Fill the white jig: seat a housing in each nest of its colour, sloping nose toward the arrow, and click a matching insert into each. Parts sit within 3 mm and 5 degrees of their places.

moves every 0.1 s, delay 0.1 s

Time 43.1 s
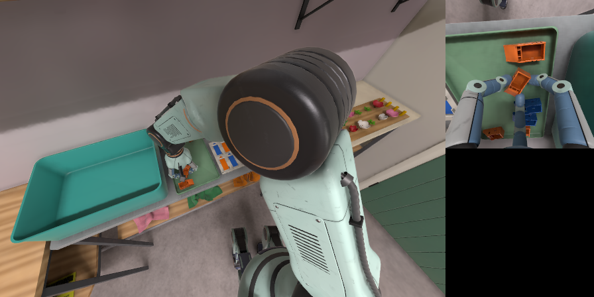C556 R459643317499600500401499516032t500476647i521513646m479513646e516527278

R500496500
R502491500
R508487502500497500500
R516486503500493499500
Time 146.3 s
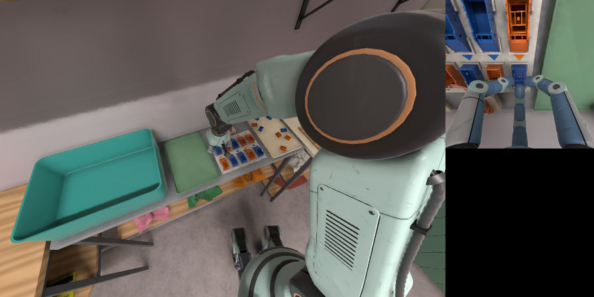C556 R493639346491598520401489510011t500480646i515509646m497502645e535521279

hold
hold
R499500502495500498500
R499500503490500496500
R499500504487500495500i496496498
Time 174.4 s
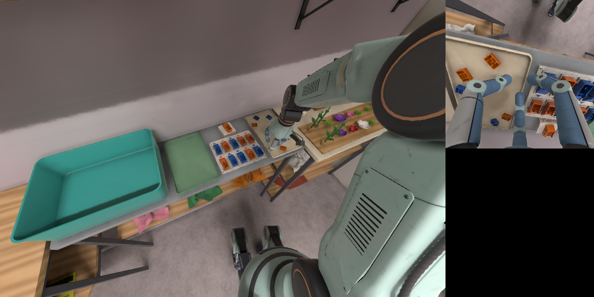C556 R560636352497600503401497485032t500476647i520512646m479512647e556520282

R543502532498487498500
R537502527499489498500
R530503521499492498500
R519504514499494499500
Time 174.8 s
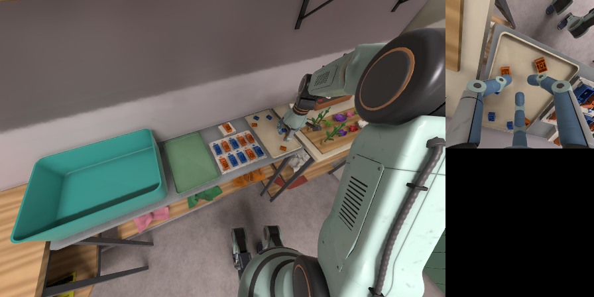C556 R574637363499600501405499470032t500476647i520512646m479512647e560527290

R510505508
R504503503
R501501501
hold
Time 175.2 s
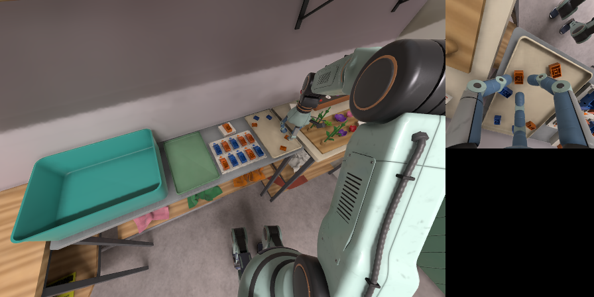C556 R579638367499600500406499466032t500476647i520512646m479512647e563530295

hold
hold
R501505501500499500500
R501509501
R500508500
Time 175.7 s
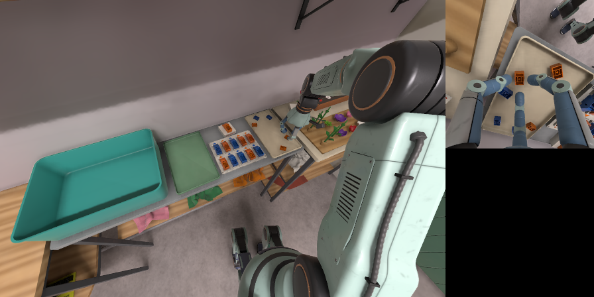C556 R579640367499600500406499466032t500476647i520512646m479512647e563531295

R498506499
R498504498
R498504497t500502499m502499499
R498504498t500505498i496497498m506497497
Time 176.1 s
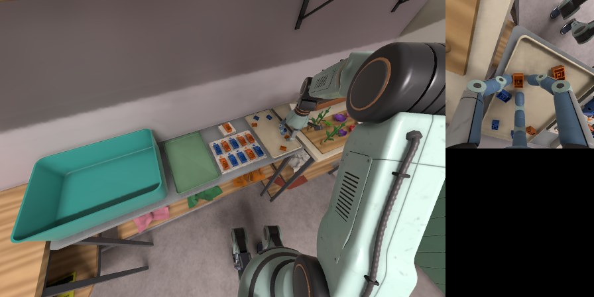C556 R578642366499600500406499465032t500476647i520512646m479512647e563532296

R499504500t500501500i501500500m501500500
R500503500t500503499i497498499m503498499
Rt500502499i496498499m503498499
Rt500503499
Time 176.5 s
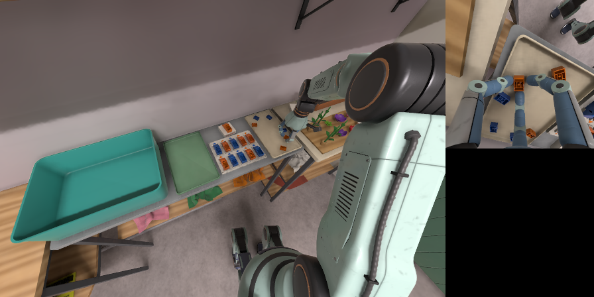C556 R578643366499600500406499465026t500479646i519511645m483510646e563532296

Rt500498501i501501501m497501501
Rt500500502i500500502m500500502
Rt500502501i499499501
Rt500504501i497498501m503498501
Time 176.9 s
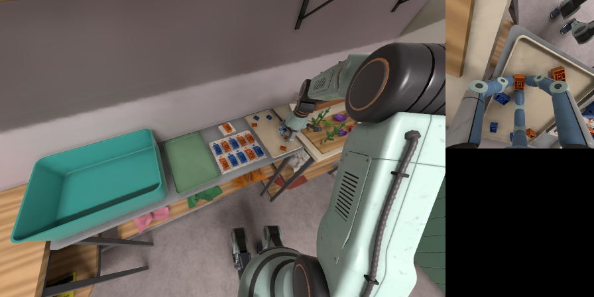C556 R578643366499600500406499466024t500479647i517510646m483510646e563532296

Rt500505500i496498500m504498500
Rt500500499i501500500m505497500
Rt500503498i496498498m504498498
Rt500505497i493496496m506497496
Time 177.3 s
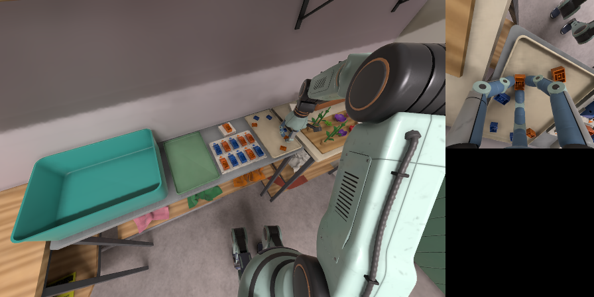C556 R578643366499600500406499465020t500481647i517509647m485508648e563532296

Rt500505498i494497497m503498497
Rt500504499i495497498m503498498
Ri496497498
hold
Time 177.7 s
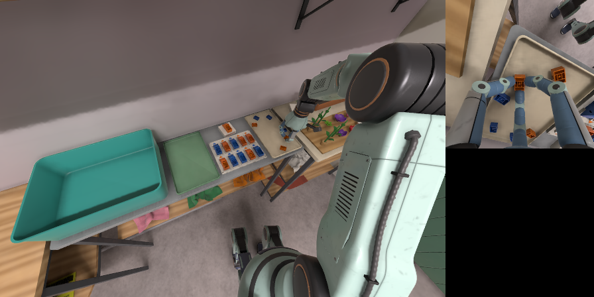C556 R578643366499600500406499466019t500482647i515509646m486508646e563532296

hold
R500496500
R500491500
R495486499501501500500
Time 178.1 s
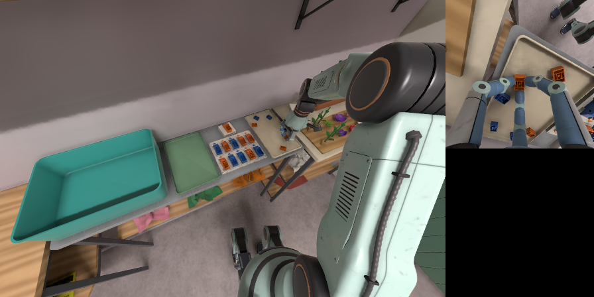C556 R578642366499600500406499465019t500482647i515509646m486508646e563532296

R487482497501502500500
R474483495501504501500
R463488492502506503500t500504498
R456493490502507504500i495496498
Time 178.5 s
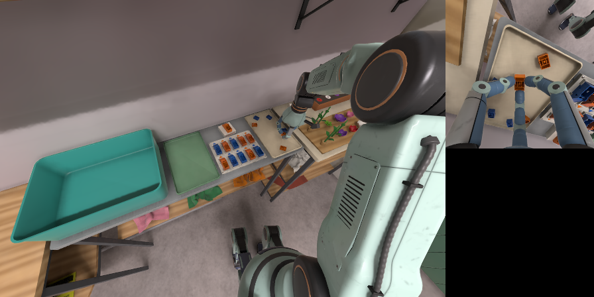C556 R570636364498600502405499470019t500482647i515509646m486508646e560527292

R453495489502507504500m504497498
R450497489502508504500
R449498488501508504500t500505498
R450499488501508504500i495496497m505497498
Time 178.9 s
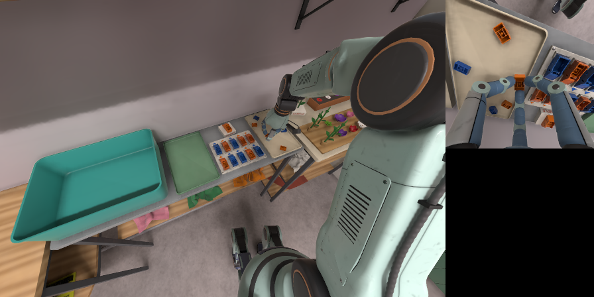C556 R549634359493600505402494481019t500482646i515509647m486508646e554522285

R450499489502508504500
R452500489502508504500
R451501489502508505500
R452501489501508505500
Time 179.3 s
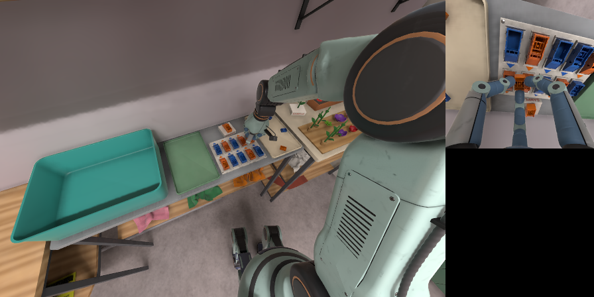C556 R527633354489599509401489493018t500482646i515509646m486508646e548520281

R455501490501507504500
R461502491501506504500
R467503492501505504500
R478503495500504503500
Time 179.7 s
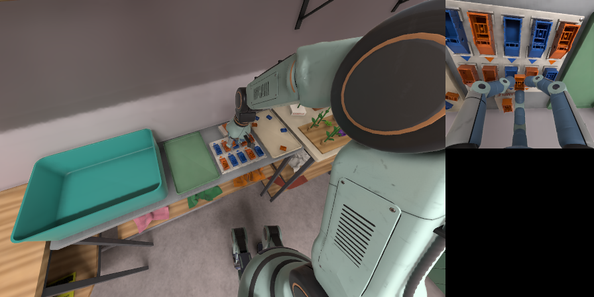C556 R509634349484598512401484503018t500482646i515509646m486508646e543519279

R487504497
R494503499
hold
hold
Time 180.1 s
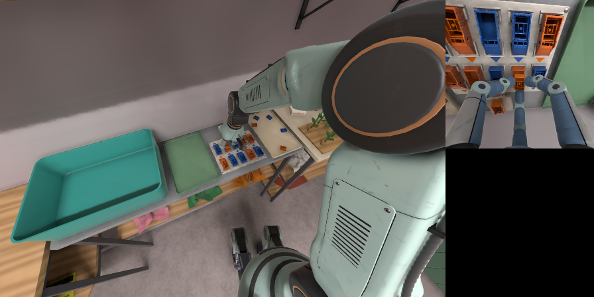C556 R504635348483598512402482506018t500482646i515509646m486508646e541519279

hold
hold
R500503500500501500500
R500506500
R500506500
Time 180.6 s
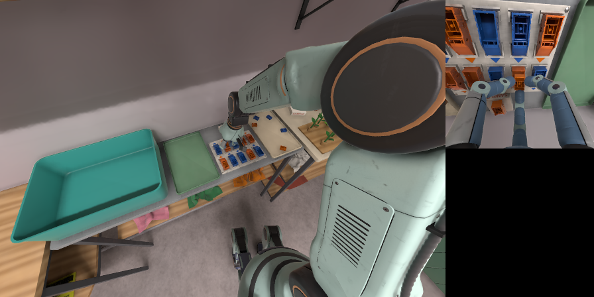C556 R504636348483598512402482507018t500482646i515509646m486508646e541520279

R501504500
R502502500
R502502499499500499500
R500502500495500495500
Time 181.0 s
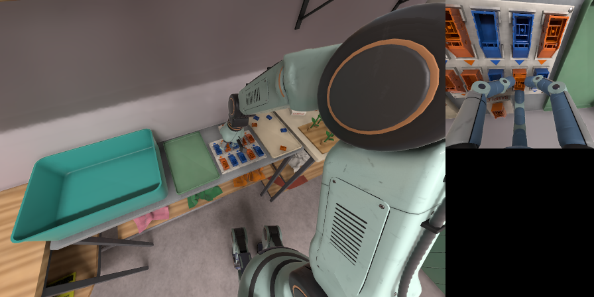C556 R504638348483598512402482507018t500482646i515509646m486508646e541520280

R497502502492501490500
R497502503491501488500
R498502503491501489500t500504499i496496499m503498499
R499502502t500501500i499499500m501499500
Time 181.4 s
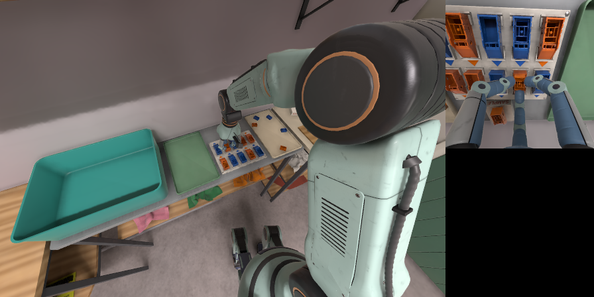C556 R504638348497600501400497509018t500482646i515509646m486508646e537524284

R499502500498500498500t500499500i501501500m499500500
R500502500t500497500i503502500m497502500
Rt500495499i505503500m495503499
Rm496502500
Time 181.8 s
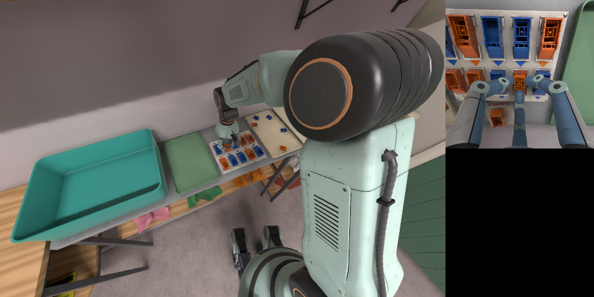C556 R504639348501600497400501509022t500480647i516509645m484509647e535526287

Ri504503501
hold
Rm498501500
R500498500
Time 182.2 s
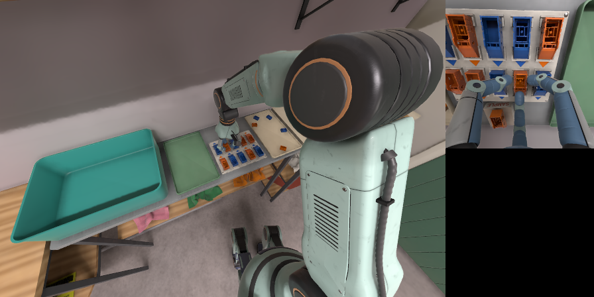C556 R504639348500600497400501509030t500476646i520512646m481511647e535526287

R500497500
hold
hold
hold
R500500498507501503500
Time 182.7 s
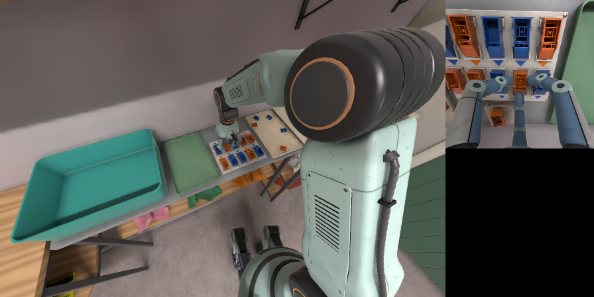C556 R504638348500600497400501509031t500476646i521512646m479511646e535526287

R502499494513502505500
R505499486509502504500
R507502481
R505505487
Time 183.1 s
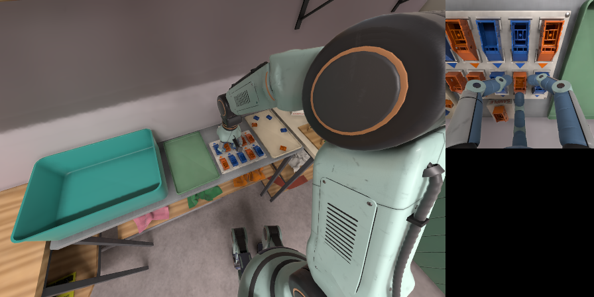C556 R505638346495599509401494511032t500476646i521512646m479512646e538521281

R502507495
R500510499
R500512500
R501515499m499501502
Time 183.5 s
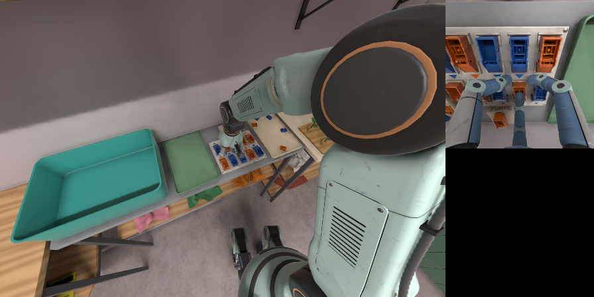C556 R506640343495599510401494511031t500476646i521512646m480511645e539520279

R501517498
R501517497498500499500m497502505
hold
Rm496503507
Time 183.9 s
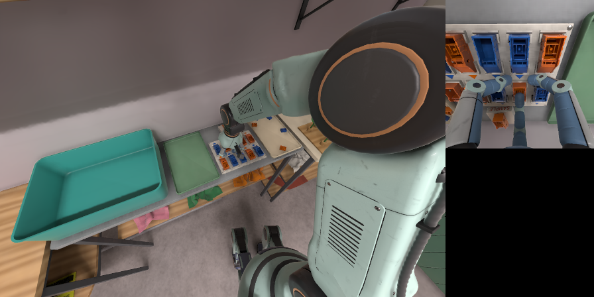C556 R506642344494599513401493511030t500476646i521512646m481511642e538520280

Rm495503508
R501514497m495504509
R501509497m494504509
R501503497m493505509
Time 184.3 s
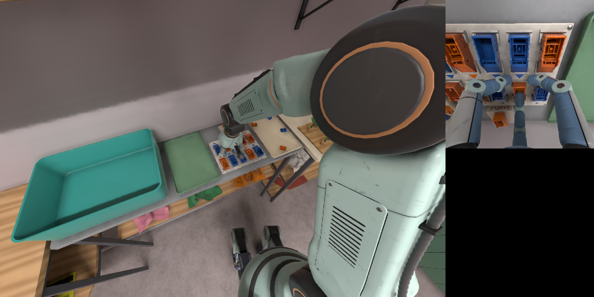C556 R506641343494599513401492511030t500476646i521512646m482510644e538520280

R501498498
R501493499m493505505
R502490501498502499500
R506489501498506500500m500500498
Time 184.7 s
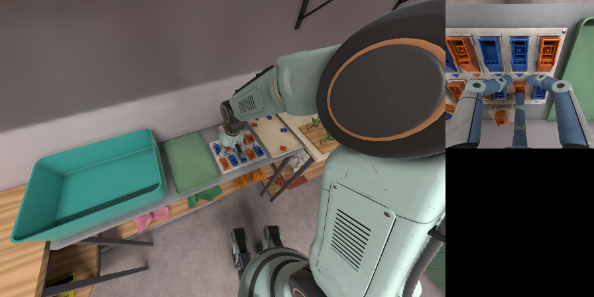C556 R506638342495599510401494511035t500476646i521512646m475515651e539519278

R516491502498516501500m504497496
R526494503498527502500m504497496
R536496503497537502500
R543498504497544503500
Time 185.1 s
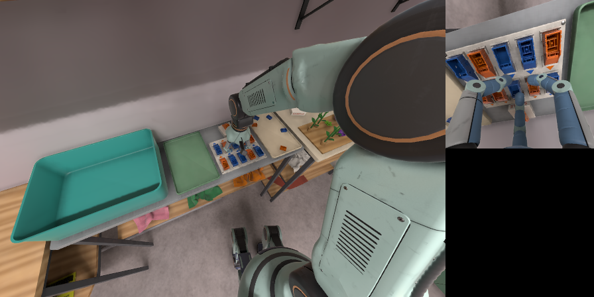C556 R515635343496600509409493541032t500476646i521512646m479512648e542518276

R545499504497547503500m500500499
R546499504497547502500
R546500504496547501500
R546501505497547501500
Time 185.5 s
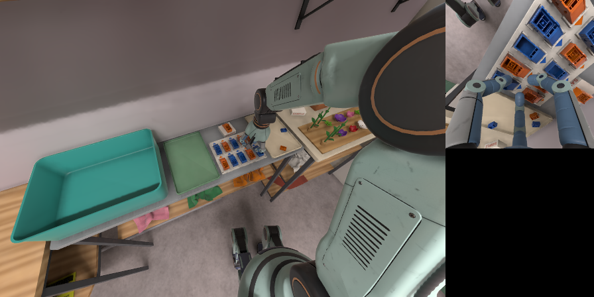C556 R537634346497600505465494594032t500476646i521512646m479512647e549517276

R546502505497548501500
R545502505497547500500
R544502505498546499500
R543503504498545499500
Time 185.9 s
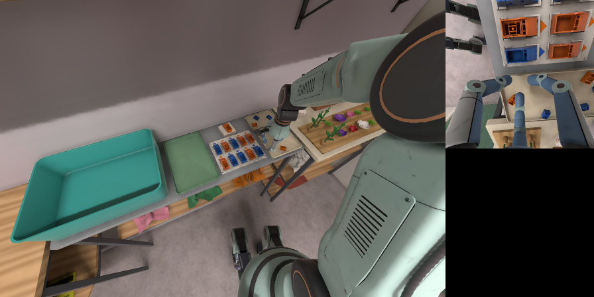C556 R557635348498600502536498593032t500476646i521512646m479512647e554519279

R537504503498538499500
R531505503499532499500
R520506502499521499500
R510507501500511500500
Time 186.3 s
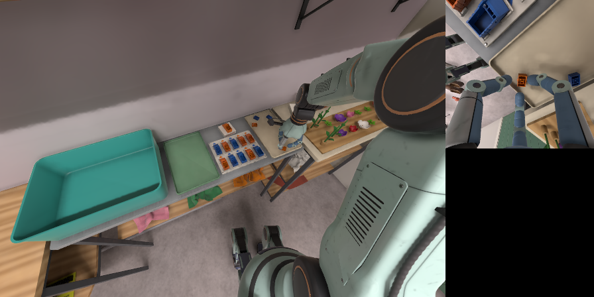C556 R570637349499600500574500567032t500476646i521512646m479512647e558521283

R503505501500504500500
hold
R500500500
hold
hold
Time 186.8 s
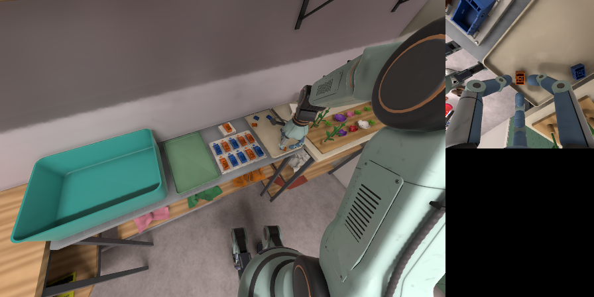C556 R571639350499600500577500564032t500476646i521512646m479512647e559521284

R500504500500501500500
R500507500500502500500
R500508501
R500506502
R501505503
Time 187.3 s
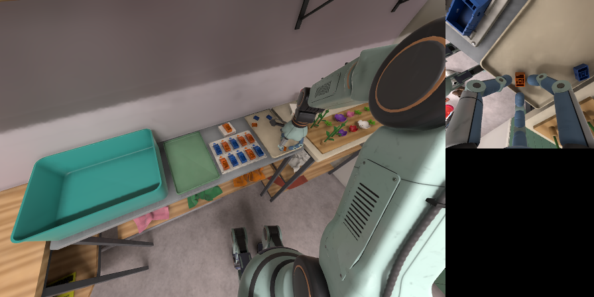C556 R571641350499600500578500563032t500476646i521512646m479512647e559522285

R502504504
R501504503t500503499i496498499m505497498
R500504501t500502500i499499500m502499500
Rt500502500i497498499m503498499
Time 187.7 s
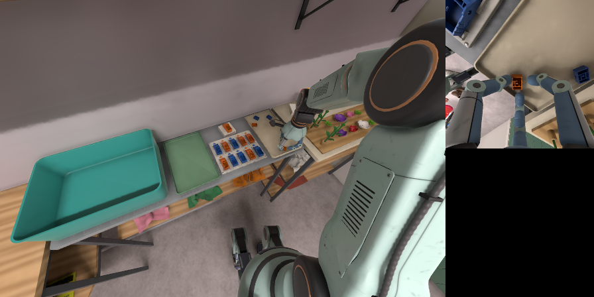C556 R571643351499600500578500563029t500478646i519511646m481511646e560524287

R500501499t500503500i496498499m504498499
Rt500503499i496497498
Rt500499501i502501501m499501501
Rt500502500i498499500m502499500
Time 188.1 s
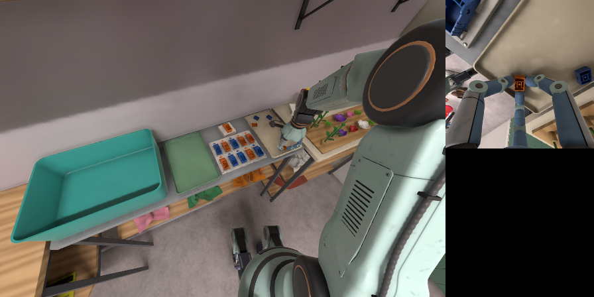C556 R571644351499600500578500563022t500480646i516509645m484509645e560524287

Rt500501500i499499500
Rt500502499i497499499
Rt500502499i498499499
hold
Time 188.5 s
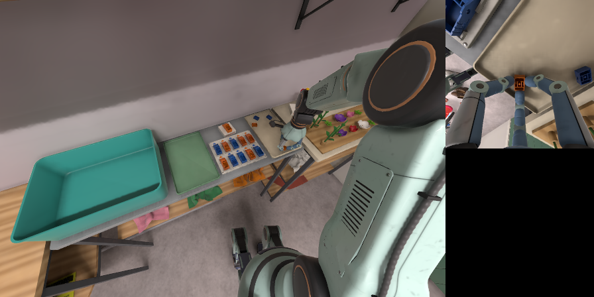C556 R571644351499600500578500563021t500481646i516509645m485509646e560524287

hold
R500495500m502499499
R499489500501498500500
R495484501501492500500
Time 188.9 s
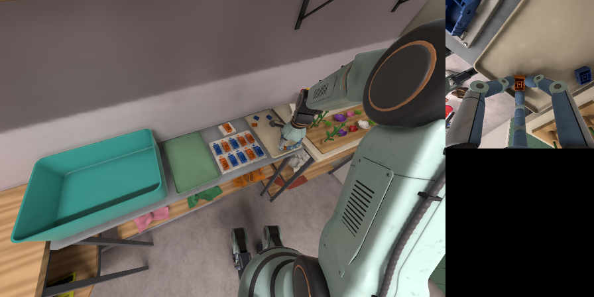C556 R571642351499600500578500563021t500481646i516509645m485509645e559523285

R489482501501485501500
R481485503502475501500
R475489503502465502500
R472493503503459502500i497498499m503498499
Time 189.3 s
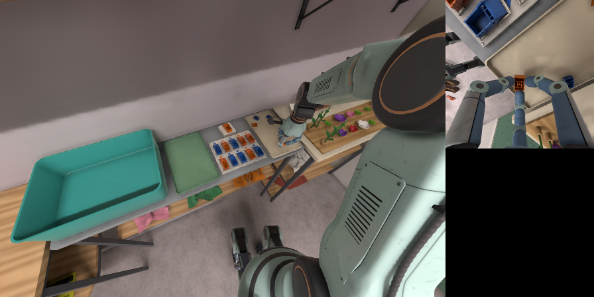C556 R566636352498600503561499579021t500481646i516509645m485509645e557520282

R470496504504456502500t500503500
R468498504505454502500
R468498503506454501500t500503499i497498499
R469499503506456500500
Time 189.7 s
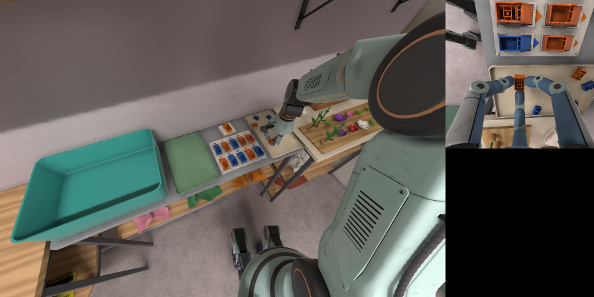C556 R552634353493600506493493600020t500482646i516509645m485509645e554519280

R468500504506455500500
R468500505507454500500
R469500504508455500500
R470501503508456499500
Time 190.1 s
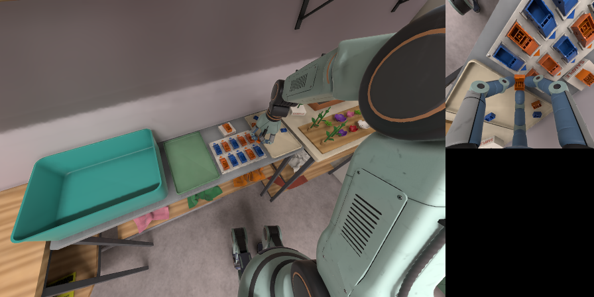C556 R539633355488599510438485577020t500482646i516509645m485509645e551519280

R471502504508458498500
R474502504507463498500
R479503503506471499500
R487504501504481500500
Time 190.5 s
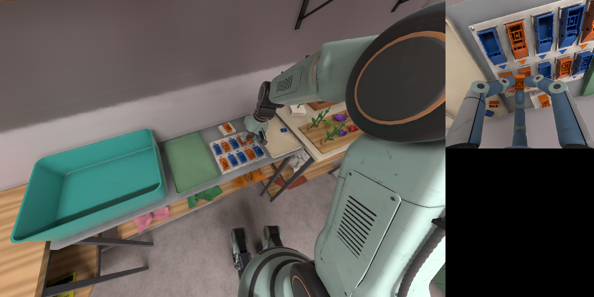C556 R526634356484598513404481521020t500482646i516509645m485509645e548520281

R493504500503489500500
R497503501
hold
R500500500
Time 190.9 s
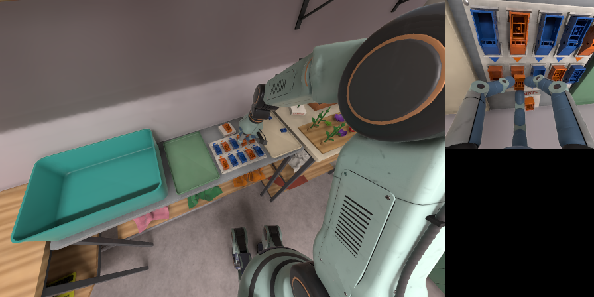C556 R523635357482597514402481506020t500482646i516509645m485509645e547520282

hold
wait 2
R501502500499500499500
R502504499
R501505499499500500500
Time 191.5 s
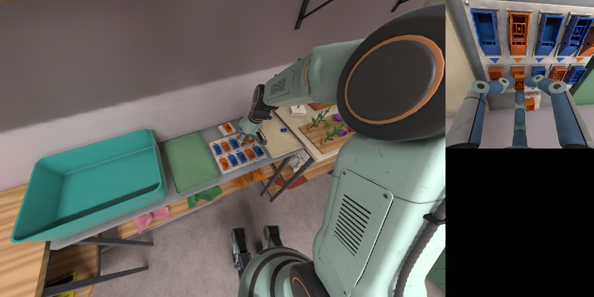C556 R523636356483598513402482506020t500482646i516509645m485509645e547520282

R501504500
R502502500
R503501499499500499500
R500502500496500495500
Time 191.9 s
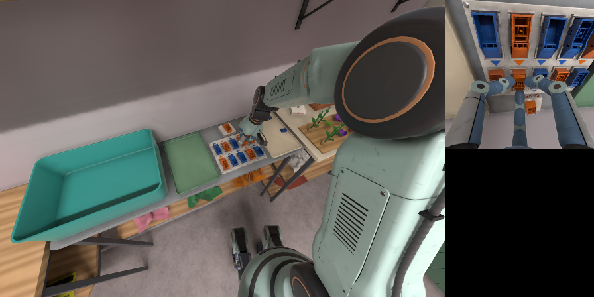C556 R524637356483598513402482507020t500482646i516509645m485509645e547521283

R497503502492500490500
R496503503491501488500
R497502503491501489500t500502499
R499501501495500494500t500501500i499499500m501500500
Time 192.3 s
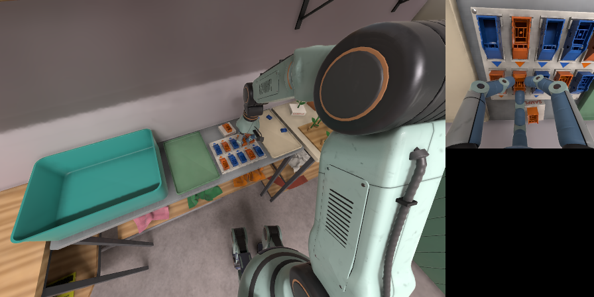C556 R523638356496600502400496508020t500482646i516509645m485509645e544524287

Rt500499500i501501500m499501500
Rt500497500i503502500m497502500
R500500500t500497500
hold
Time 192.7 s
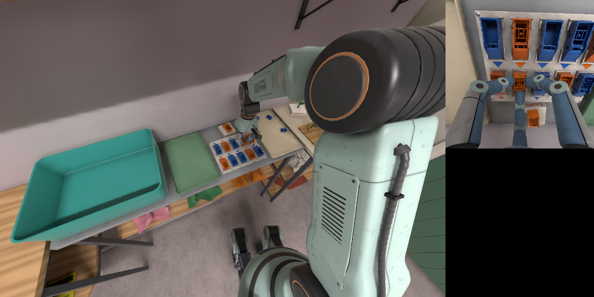C556 R523639356500600499400500508025t500479646i518510645m483510646e542526289

Rt500498500i502501500m498501500
R500498500t500498500i502501501m498501501
R500497500i502501501m498501501
Rm498501501
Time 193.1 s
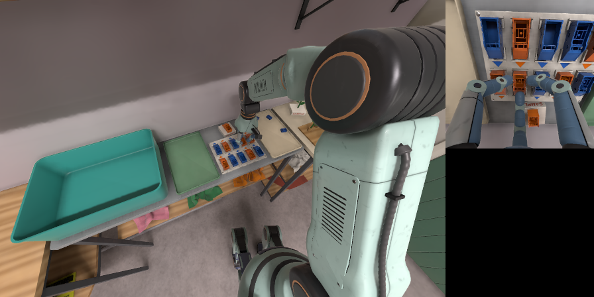C556 R523638356500600499400500508029t500477646i519511646m481511646e542526289

hold
hold
R501500498505502502500
R502500495510503505500
R505501488508503504500
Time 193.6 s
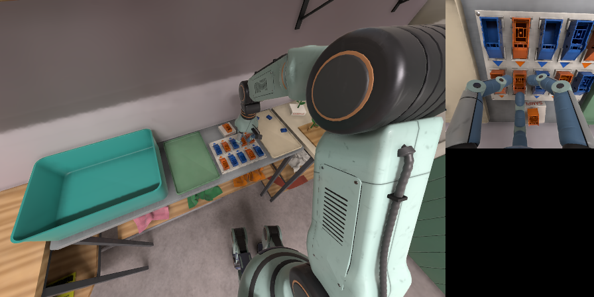C556 R523638356499600502400498509031t500477646i520512646m480512647e543525287

R507502483
R505505488
R502507495
R500510499
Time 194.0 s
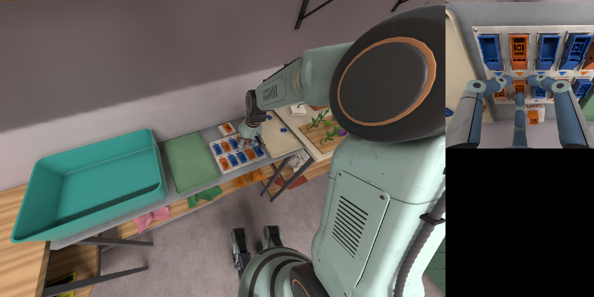C556 R526639351495599509401494512031t500477646i520512646m480512647e545521282

R500512499
R500515498
R500518498m498500502
Rm498501504
